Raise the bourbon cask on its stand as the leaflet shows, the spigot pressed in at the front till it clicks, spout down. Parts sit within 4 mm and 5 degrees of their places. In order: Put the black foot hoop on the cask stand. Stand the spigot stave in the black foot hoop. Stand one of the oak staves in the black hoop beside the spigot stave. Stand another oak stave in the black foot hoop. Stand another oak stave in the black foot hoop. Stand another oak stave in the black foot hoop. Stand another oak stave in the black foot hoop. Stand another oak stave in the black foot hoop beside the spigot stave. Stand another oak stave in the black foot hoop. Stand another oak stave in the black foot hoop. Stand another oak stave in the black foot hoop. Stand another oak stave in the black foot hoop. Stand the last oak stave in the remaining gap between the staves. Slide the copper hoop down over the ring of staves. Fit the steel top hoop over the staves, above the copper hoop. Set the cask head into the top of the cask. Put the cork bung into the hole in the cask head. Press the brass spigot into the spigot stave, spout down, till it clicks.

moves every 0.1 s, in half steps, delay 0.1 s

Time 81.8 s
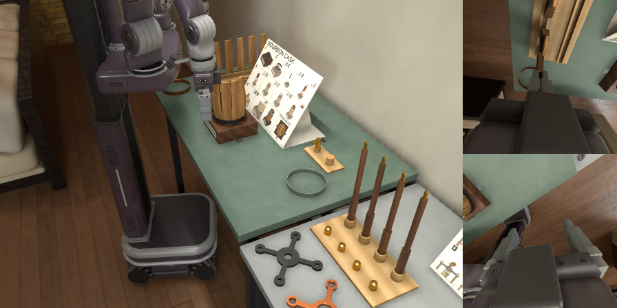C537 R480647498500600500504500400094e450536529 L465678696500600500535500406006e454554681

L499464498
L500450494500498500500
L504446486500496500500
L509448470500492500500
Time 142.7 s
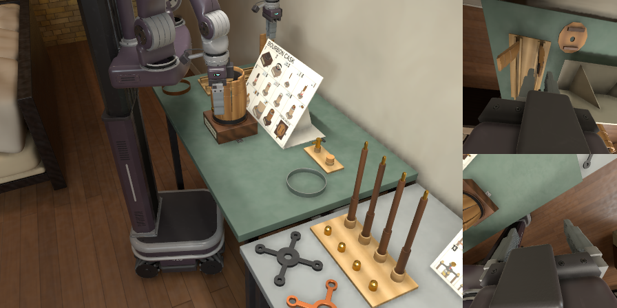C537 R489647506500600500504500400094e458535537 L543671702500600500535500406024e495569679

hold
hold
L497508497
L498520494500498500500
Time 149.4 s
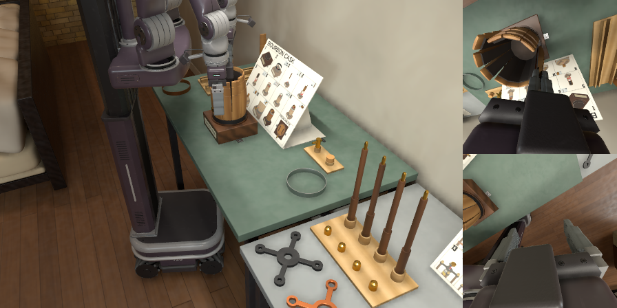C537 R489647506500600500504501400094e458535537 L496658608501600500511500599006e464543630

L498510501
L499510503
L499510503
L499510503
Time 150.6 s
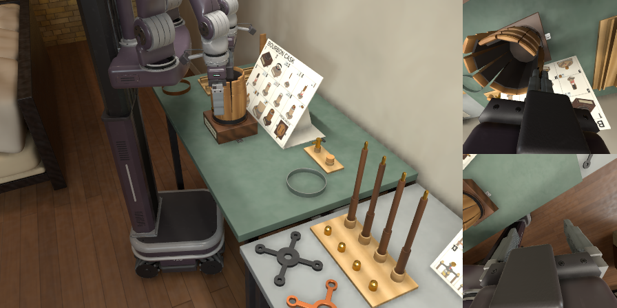C537 R489647506500600500504501400094e458535537 L497665607501600499512501599006e468547627

hold
hold
hold
hold
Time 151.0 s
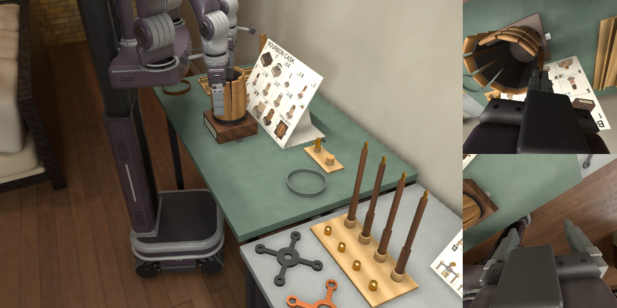C537 R489647506500600501504501400094e458535537 L497665607501600499512501599006e468547627

hold
L499500503500500500510
hold
L499498503
hold
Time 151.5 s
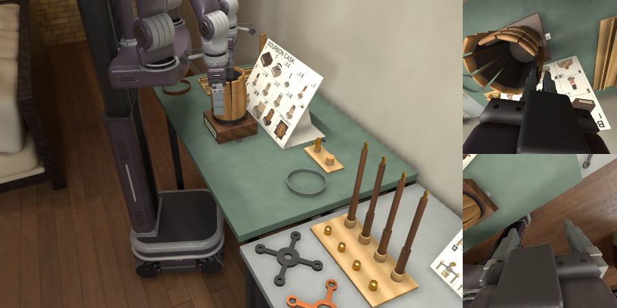C537 R489647506500600500504501400094e458535537 L497665607501600499512501599016e468547627

L498498501499500498508
L496500495
L498500492500500500500
L499498496
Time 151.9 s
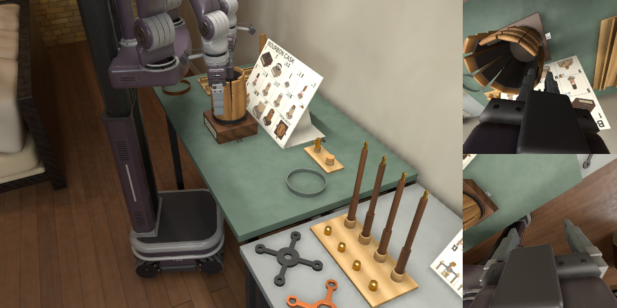C537 R489647506500600500504500400094e458535537 L496665607502600499512501599024e468547627

hold
hold
L499498503
L498484501
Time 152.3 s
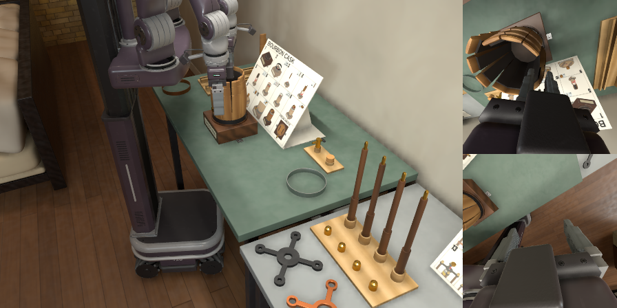C537 R489647506500600500504501400094e458535537 L496665606502600499512500599024e468547627

L499472504500498500500
L503470516500486500500
L509478535500470500500
L518488563500446500500
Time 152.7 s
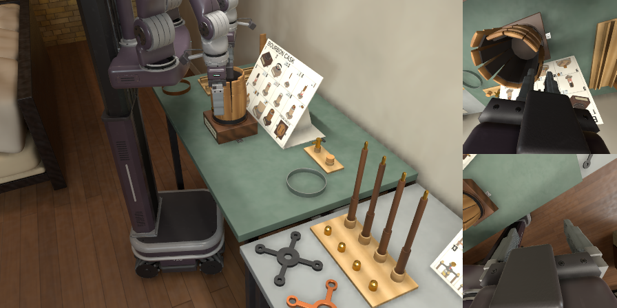C537 R489647505500600501504501400094e458535537 L497660608502600499505501600024e466544629

L526498586500426500500
L532504599502412499500
L534506605502408499500
L532508607503406501500
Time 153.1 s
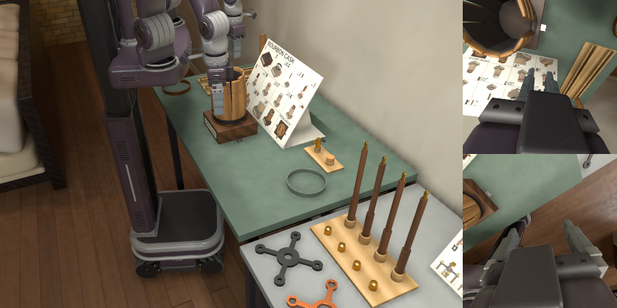C537 R489647506500600501504501400094e458535537 L503660626501600499452501587024e468543637

L532510607503406501500
L534512605504406499500
L534512607504406499500
L534512607502406499500
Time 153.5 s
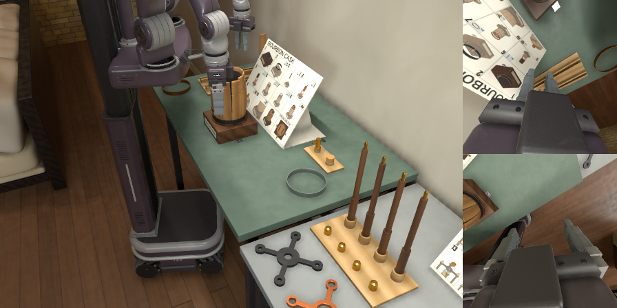C537 R489647506500600501504501400094e458535537 L510662648500600500407500537024e473545648

L534512605502406499500
L532512605504406501500
L532514605504406501500
L534514605502406499500
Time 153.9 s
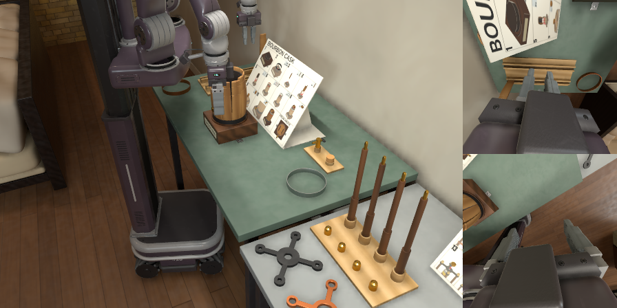C537 R489647506500600501504501400094e458535537 L518665670500600500405500470024e479549660

L534512605502406499503
L534512607502406499500
L534512605504408499500
L534512605504406499500
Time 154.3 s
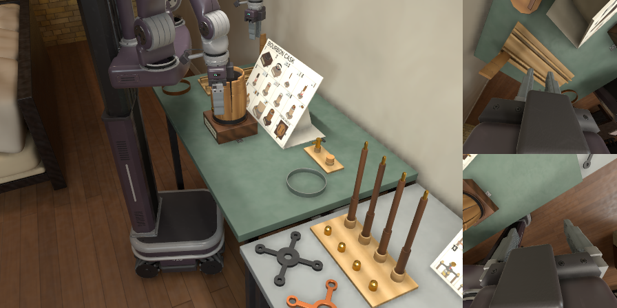C537 R489647506500600501504501400094e458535537 L525668692499600499445499416027e484556672

L534512605502406499500
L533510603502410499500
L531510595502416499500
L523508570502436499500
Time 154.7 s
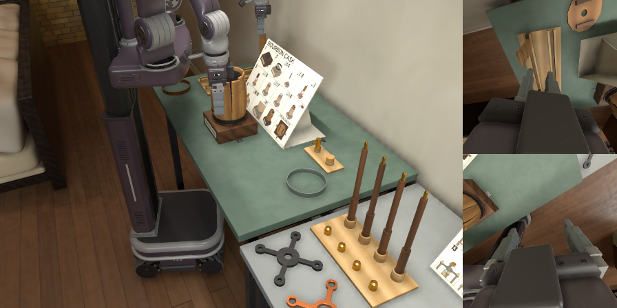C537 R489647506500600500504500400094e458535537 L532670714500600499509499400027e489565684

L515504546504458499500
L505500522504478499500
hold
hold
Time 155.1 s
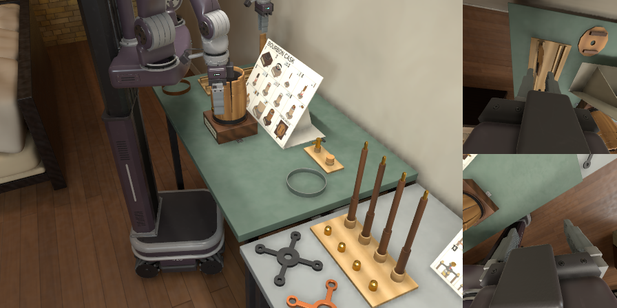C537 R489647506500600500504500400094e458535537 L535671722500600500536500407027e490571690

L500498500
hold
hold
hold
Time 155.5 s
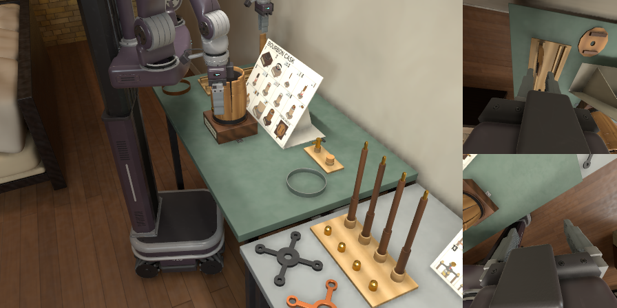C537 R489647506500600500504500400094e458535537 L535671722500600500535500406027e490572690

hold
hold
L497498499
L497498497
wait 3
L497510499
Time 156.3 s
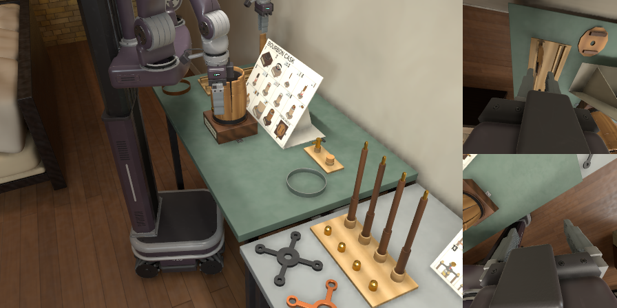C537 R489647506500600500504500400094e458535537 L535671722500600500535500406027e490571690

L497520499
L497526499
L498524501
L500514500
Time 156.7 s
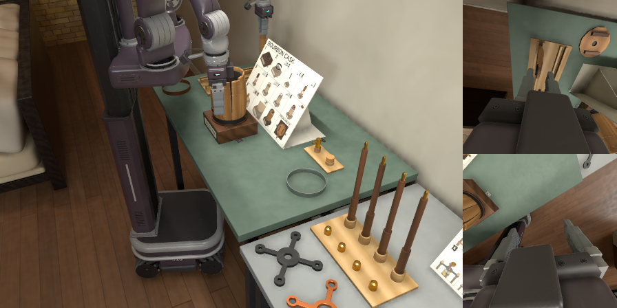C537 R489647506500600500504500400094e458535537 L535675722500600500535500406027e491574691

hold
L497500499
L497498499500500500473
L497498499
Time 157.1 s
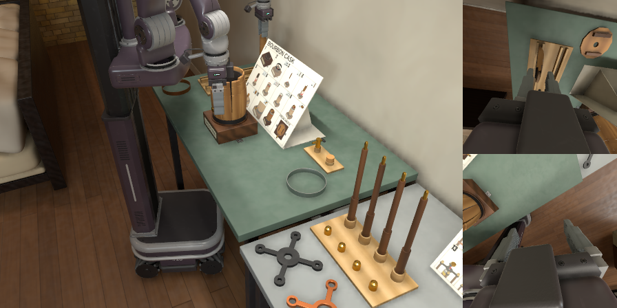C537 R489647506500600500504500400094e458535537 L535677722500600500535500406027e492575691

hold
hold
hold
hold
L497480499
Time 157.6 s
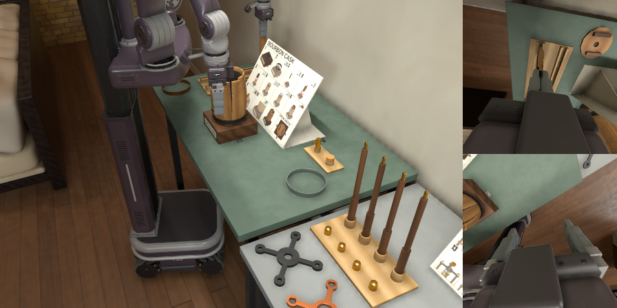C537 R489647506500600500504500400094e458535537 L535677722500600500535500406006e492575691

L497460499
L494448494499504498500
L489444485498512501500
L480446471498526501500
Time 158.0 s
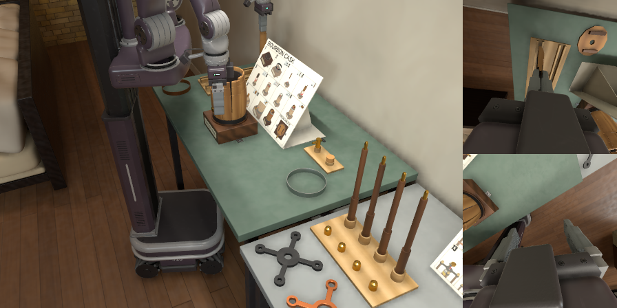C537 R489647506500600500504500400094e458535537 L534668721500600500532500405006e489568689

L471450455500540500500
L454456429500560500500
L441460408498580501500
L432468394498592501500
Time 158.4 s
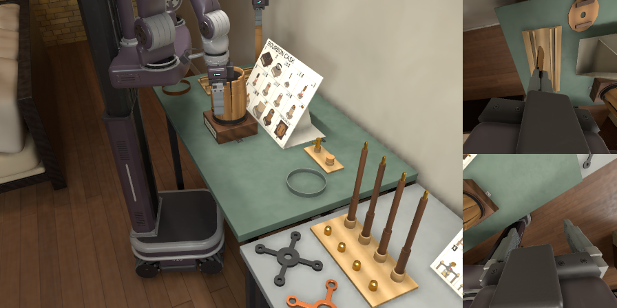C537 R489647506500600500504500400094e458535537 L527660710501600501498501400006e484558683

L431474390499596503500
L430482388499596503500
L430488388499598503500
L433494389496598501500
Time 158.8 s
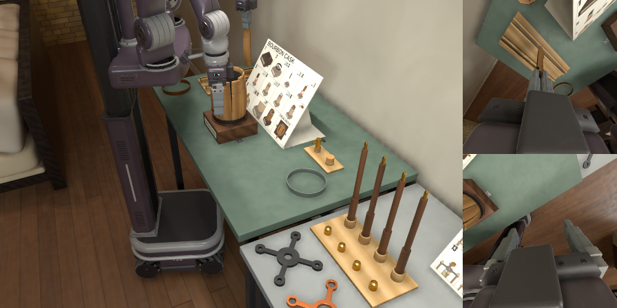C537 R489647506500600500504500400094e458535537 L514655686501600501434501425006e473546669

L435496389496596501500
L440498385498598501500
L446498383498598501500
L451498379497598503500e476484451
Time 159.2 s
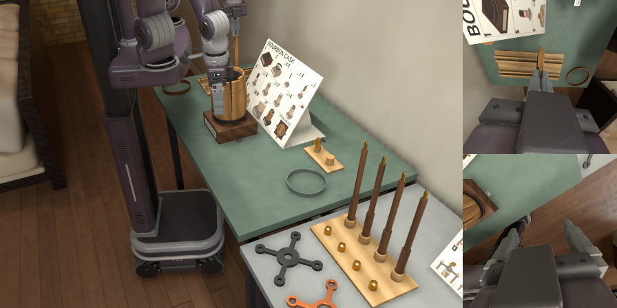C537 R489647506500600500504500400094e458535537 L501654662501600501401501486006e463540657

Re504498494 L458498377497596503500e485486452
L464500373496598501500
L465502372496598501500
L469504378496594501500
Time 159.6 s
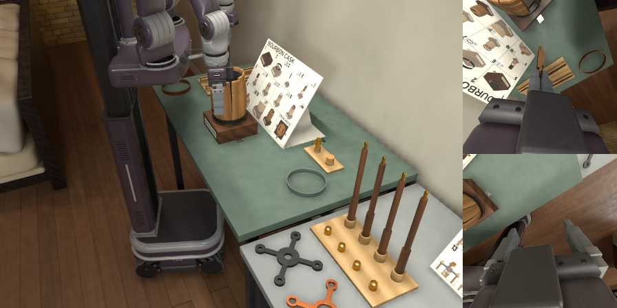C537 R489647506500600500504500400094e459535536 L492654636501600502416500554006e458537646

L473508389496584501500
L481510414494562502500
L486508444496542501500
L494504475496520501500
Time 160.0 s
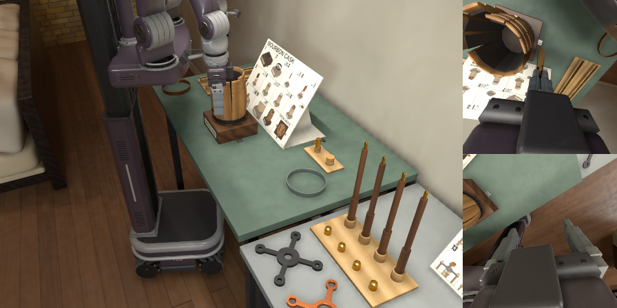C537 R489647505500600500504500400094e459535536 L487656615500600501455499589006e458539635

hold
hold
hold
L498500501
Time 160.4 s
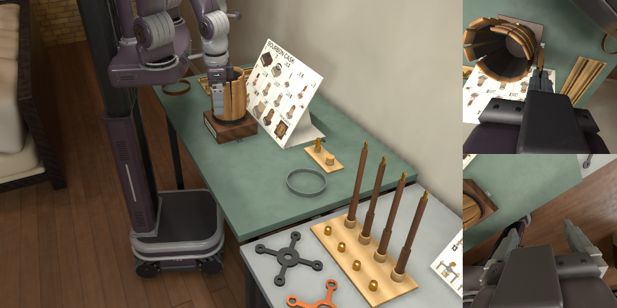C537 R489647506500600500504500400094e459535536 L487656613500600500460500592006e458539634

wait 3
L499498503
hold
L499498504
hold
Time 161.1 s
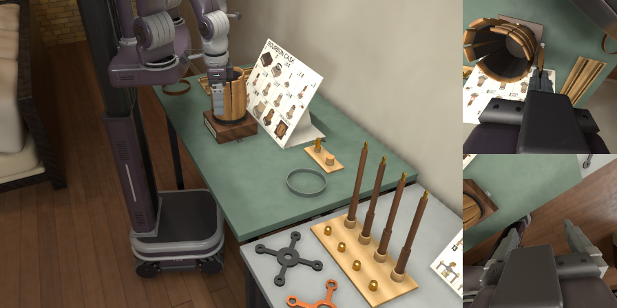C537 R489647506500600500504500400094e459535536 L487657613500600500460500592006e458539634

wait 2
L500500500
L501500497
L503500495
L504502492
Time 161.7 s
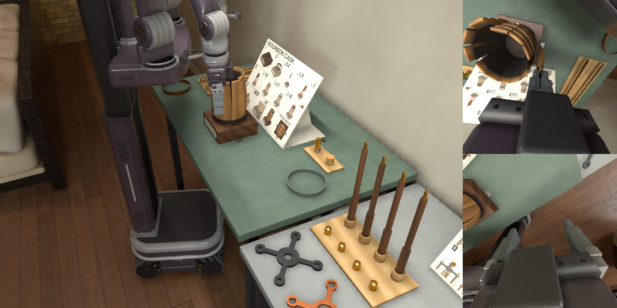C537 R489647506500600500504500400094e459535536 L487657612500600500460500592006e459539633

L503502491
L501502491499500498500
L502500493
L502500493
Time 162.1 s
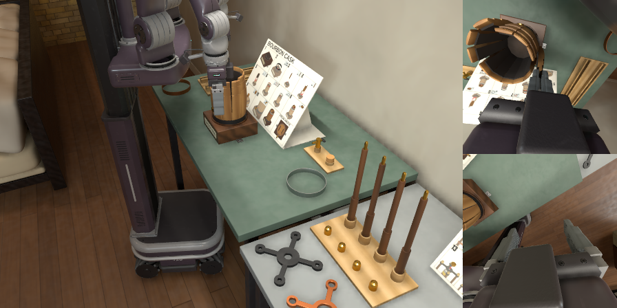C537 R489647506500600500504500400094e459535536 L488657610500600500460500592006e460540632

L502500493
L504502492
L504502492
L501502491
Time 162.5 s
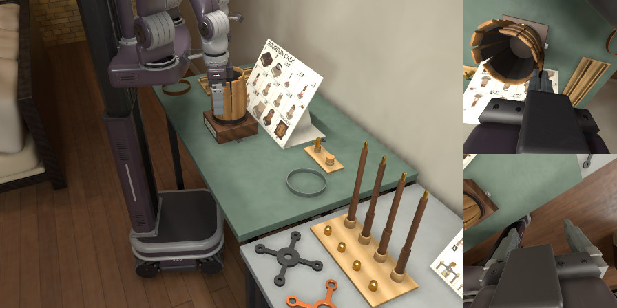C537 R489647506500600500504500400094e459535536 L489658608501600500460501592006e460541631

L502502493
L501504497499500498500
L500508500
L500510500
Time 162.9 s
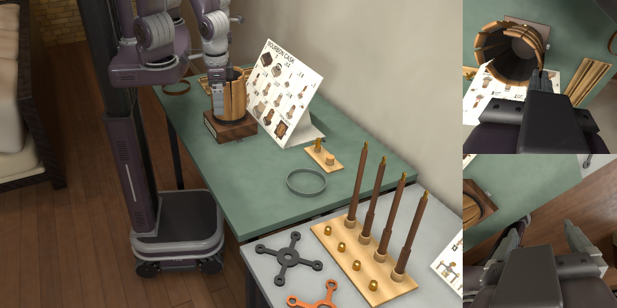C537 R489647506500600500504500400094e459535536 L490659607501600500460501592006e461542629

L501510502
L499508503
L499508503
L499510503
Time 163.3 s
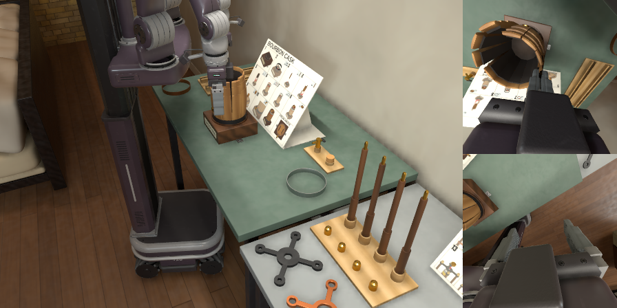C537 R489647506500600500504501400094e459535536 L490661606501600499460501592006e463543628

L499510503
L499510503
L501508502
L501508502
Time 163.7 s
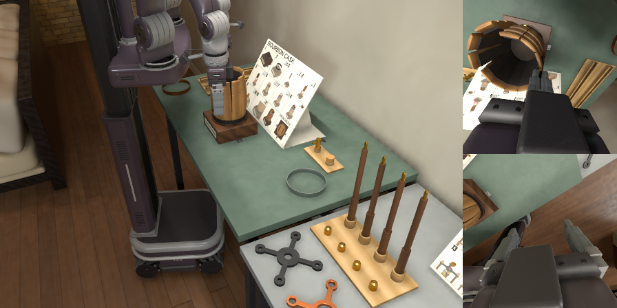C537 R489647506500600500504500400094e459535536 L490663606501600499460501592006e464544627

L499508503
L499510503
L499506503
L499498503
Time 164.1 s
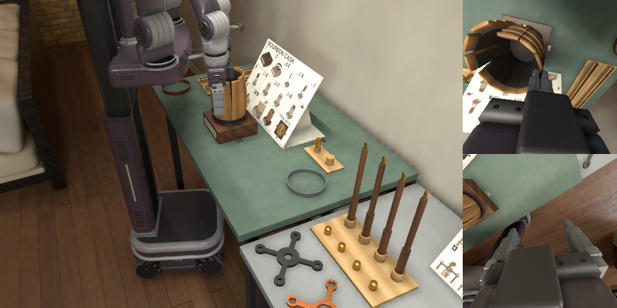C537 R489647506500600500504501400094e459535536 L490665606501600499460501592006e465545626

hold
hold
hold
hold
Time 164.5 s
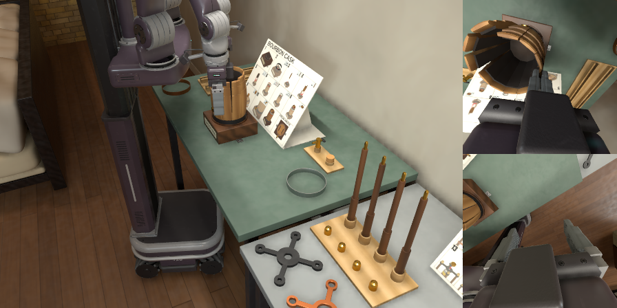C537 R489647506500600500504501400094e459535536 L490665606501600499460501592006e465545626

hold
L499500503500500500510
hold
hold
L499498503
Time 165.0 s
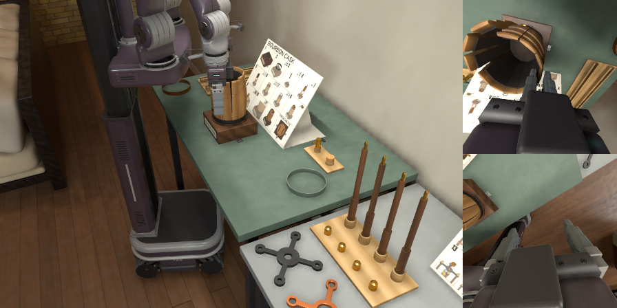C537 R489647506500600500504501400094e459535536 L490665606501600500460501592016e465545626

L499498503500500500508
L501498497
L502500493
L501500496
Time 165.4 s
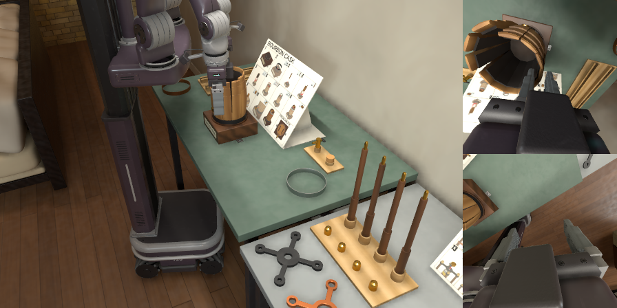C537 R489647506500600500504500400094e459535536 L490665606501600500460501592024e465545626

hold
hold
R499498504 L499496503
R502500518500498500500 L499484503
R507504536500494500483 L497470505
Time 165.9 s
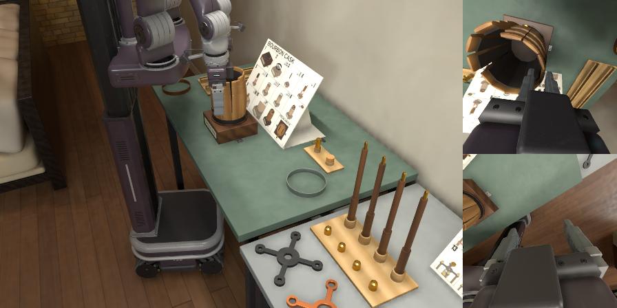C537 R489647506500600501504501400094e459535536 L490665605501600500460501592024e465546626

R514510563502490499500 L488462521500488500500
R524516587502486499472 L480460536500472500500
R532520601502484499500 L481462546500458500500
R541520602504484499474 L489464550500448500500
